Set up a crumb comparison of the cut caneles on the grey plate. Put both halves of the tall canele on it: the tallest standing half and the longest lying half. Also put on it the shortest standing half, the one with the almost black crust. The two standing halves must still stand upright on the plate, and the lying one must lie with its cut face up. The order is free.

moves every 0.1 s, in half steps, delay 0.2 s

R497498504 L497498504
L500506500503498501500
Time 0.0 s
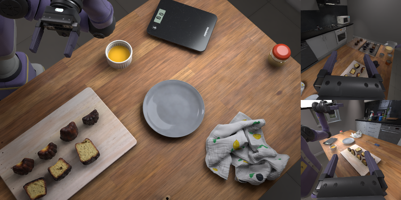C566 R369694330599508507508499400068e310733361 L451666348479507403404515522068e470717404

L504518498508494503500
R496500502 L508534494514488506500
L513548489520482508500
L516558488524480508500
L516562488527478509500
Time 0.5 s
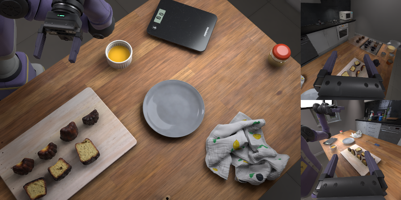C566 R369694330599508507508499400068e310733361 L453672347485514402402510517068e469718405

L515564490527476509500
L514564493527478509500
L513566494528478511500
L512566496528478511500
L511566499527478509500
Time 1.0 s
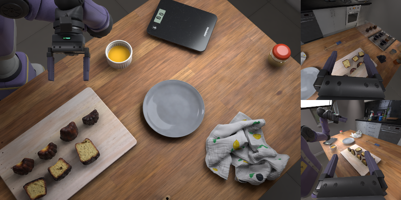C566 R369694330599508507508499400068e310733361 L458690343503538407400499497068e468722408

L509566500527478509500
L507566501528476511500
L506566504528476511500
L504566507527478509500
L502566508527478509500
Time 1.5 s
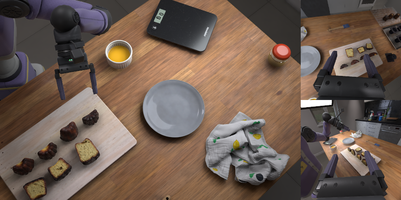C566 R369694330599508507508499400068e310733361 L461709342516561423404493474068e467723411

L503564510527478509500
L501564511528478511500
L500566513528478511500e513476503
L498566514527478509500e517466503
L495562518527478509500e513472496
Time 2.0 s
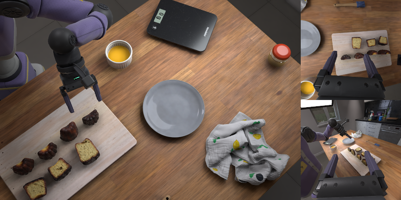C566 R369694330599508507508499400068e310733361 L463728343524580445412493452068e467722412

L494558519525478510500
L492550515521482510500
L495536512514488506500e508484489
L496518511508494503500e508482494
L497506508505498502500
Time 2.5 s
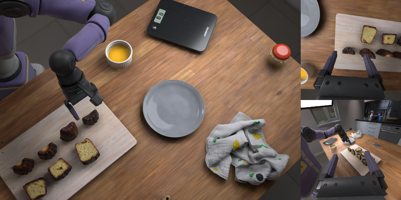C566 R369694330599508507508499400068e310733361 L462744347524592470424499435068e470717411

hold
hold
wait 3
L496496506
hold
hold
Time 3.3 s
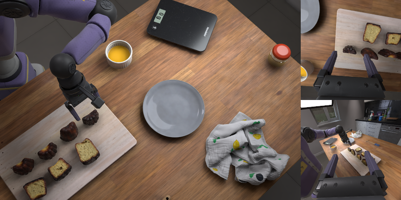C566 R369694330599508507508499400068e310733360 L462746347524593473425500434068e471715411

hold
L496514504500500500496
L494532505
L496552504497500499500
L496566504
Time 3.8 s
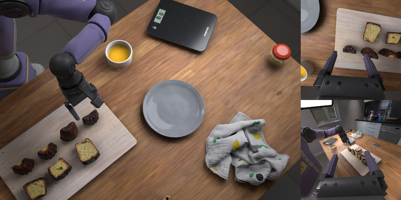C566 R369694330599508507508499400068e310733360 L461747348524593473425500434068e471716411

L497564504
L497554504
L497538504
L499526503
L499514503
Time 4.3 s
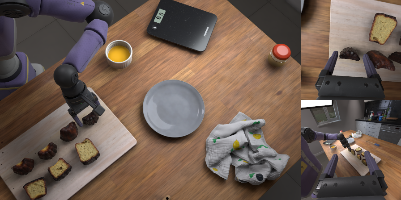C566 R369694330599508507508499400068e310733360 L461763348524593473425500434064e467722414

hold
hold
L499496503500498500479
hold
L497498504500500500500
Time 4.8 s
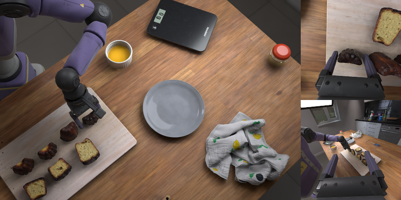C566 R369694330599508507508499400068e310733360 L460767348524593472425500434064e467723415

hold
L499498503500500500495
hold
hold
hold
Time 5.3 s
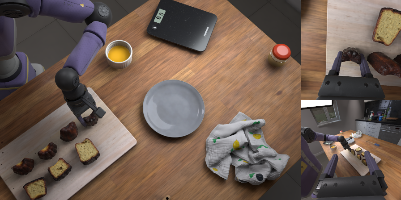C566 R369694330599508507508499400068e310733360 L460767348524593473425500434041e467723415

L499488503
L499476503
L497462504
L497454504
L499460503
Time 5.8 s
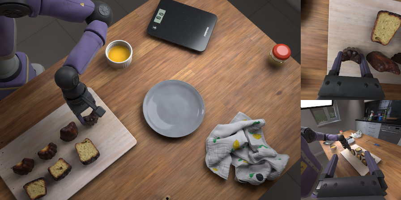C566 R369694330599508507508499400068e310733360 L461763348524593473425500434041e467722414

L499470503500502500500
L497482504
hold
L499498503
hold
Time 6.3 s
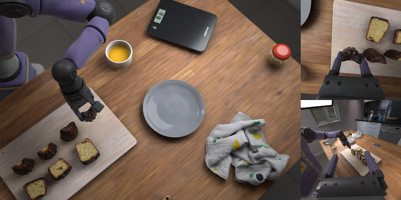C566 R369694330599508508508499400068e310733360 L460756348524593473425500434041e469719413

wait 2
L514498506499494498500
L533498513499488498500
L554498520500484500500
L572498524500480500500
L588498528500474500500
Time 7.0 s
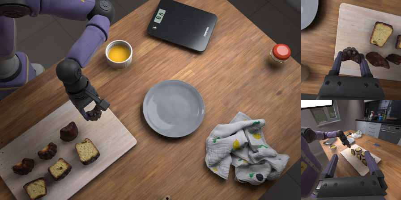C566 R369694330599508508508499400068e310733360 L466756349526593474429500430041e469719415

L596498531500472500500
L598498532499470498500
L598498532501470497500
L598500532501470497500
L597500530499470498500
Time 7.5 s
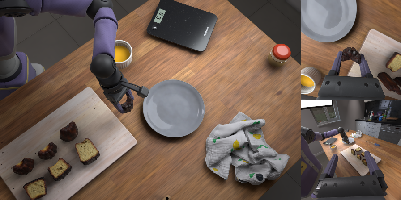C566 R369694330599508508508499400068e310733360 L494756358531593482451500413041e467720421

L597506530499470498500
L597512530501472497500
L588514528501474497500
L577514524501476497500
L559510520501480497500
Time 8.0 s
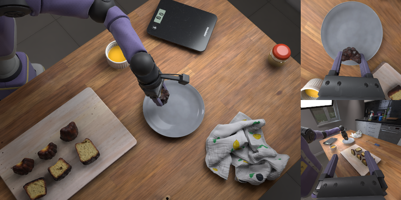C566 R369694330599508507508499400068e310733360 L518759364534594490473500404041e470717417

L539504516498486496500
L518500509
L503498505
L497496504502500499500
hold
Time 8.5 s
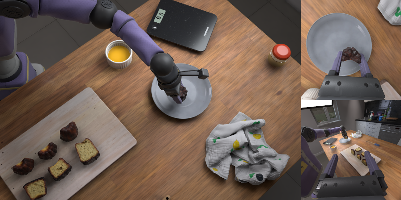C566 R369694330599508507508499400068e310733361 L530762368536593494486499401041e472713409

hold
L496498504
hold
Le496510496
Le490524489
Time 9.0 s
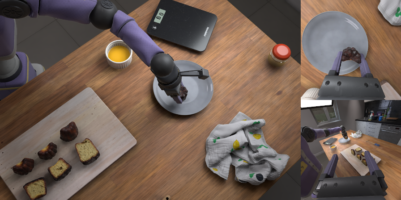C566 R369694330599508507508499400068e310733361 L530761368536593495486500401041e472713408

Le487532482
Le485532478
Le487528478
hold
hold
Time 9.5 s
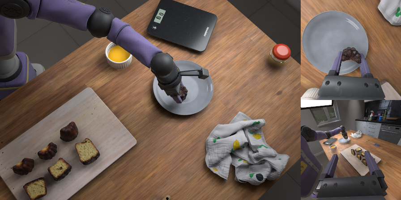C566 R369694330599508507508499400068e310733361 L530761368536593495486500401041e469719406

hold
L501498515
L508498530e504488513
L517498547
L526498561
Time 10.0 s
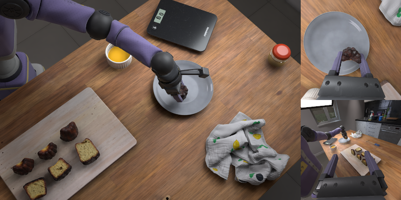C566 R369694330599508508508499400068e310733361 L531762370536593495486500401041e469720406

L527502564
L524510562
L514520542
L504528521
L497526508
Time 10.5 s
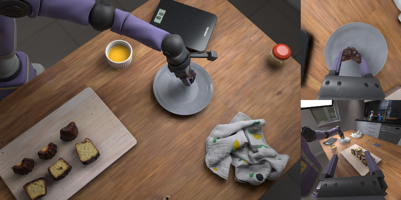C566 R369694330599508508508499400068e310733361 L538764385536593494486500401041e470717410

L497520504500500500520
L496510502
hold
hold
hold
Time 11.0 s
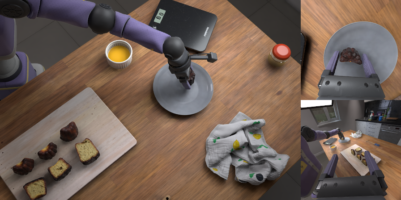C566 R369694330599508507508499400068e310733361 L539769386536593495486500401061e470717408

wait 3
L495496503
hold
L495498503
hold
hold
L490480503
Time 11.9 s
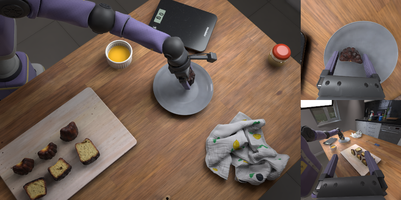C566 R369694330599508507508499400068e310733361 L539769386536593495486500401061e470718409

L484462504
L475440503500504500500
L464426500500506500500e494506537
L445434485500510500500
L428450471500516500507
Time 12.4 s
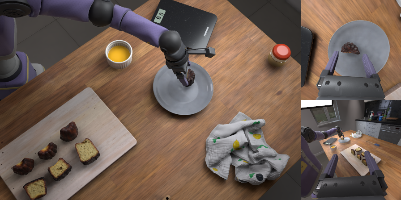C566 R369694330599508508508499400068e310733361 L535760386536593494484500401061e469718415

L416470461500518500500
L411488455500520500500
L409494451498522501500
L411492450498522501500e493506508
L411494450498524501500e498498505
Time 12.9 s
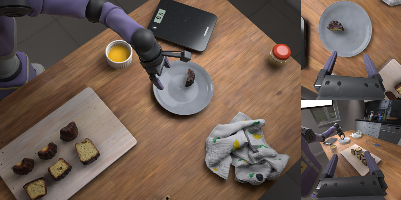C566 R369694330599508508508499400068e310733360 L515750376536593489469501405068e465724422

L410494453498526501500e502496499
L409492451498526501500e510486497
L409492451500526500500e516480488
L409494451498524501500
L409494451499524503500
